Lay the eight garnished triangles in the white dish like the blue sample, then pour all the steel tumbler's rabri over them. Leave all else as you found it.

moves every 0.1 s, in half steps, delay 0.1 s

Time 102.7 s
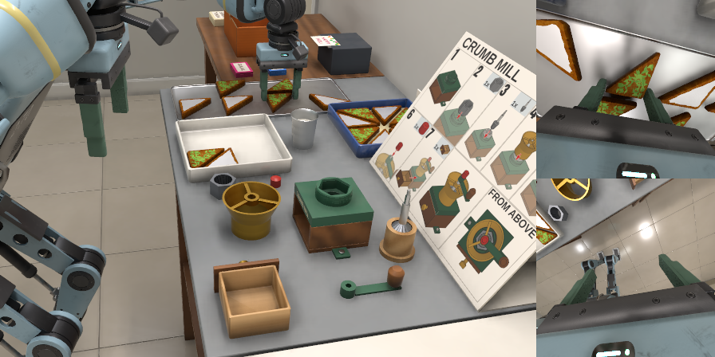C533 R449591414501600501498501400110e411573358 L511647560499600500402499479065e450588608

L500500500500500500500
hold
L500490500
L500478500500500500508
L500460500e498478500
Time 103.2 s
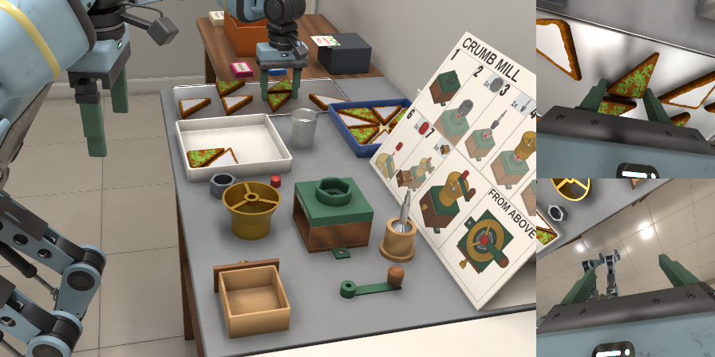C533 R449591415501600501498501400110e411573358 L511646560499600500402499479063e450587608

L498448496500498500500e498472496
L494444479500488500500e503470488
L487450458500474500500
L480464429500456500500
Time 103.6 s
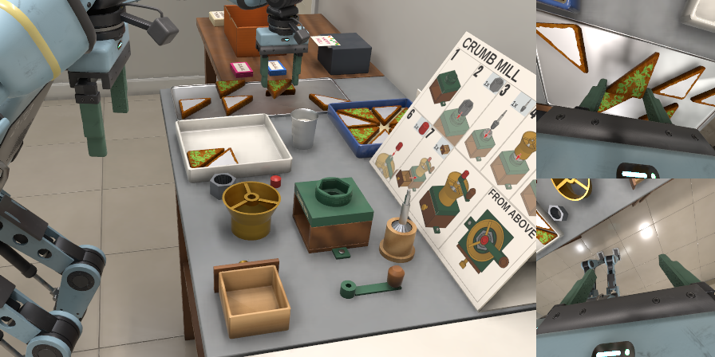C533 R449591415500600501498501400110e411573358 L510637559499600500403499475063e450582607

L474480407500440500500
L470494390500430500500e530482443
L467498382500424500500e529478437
L467500380500422500500e530480427
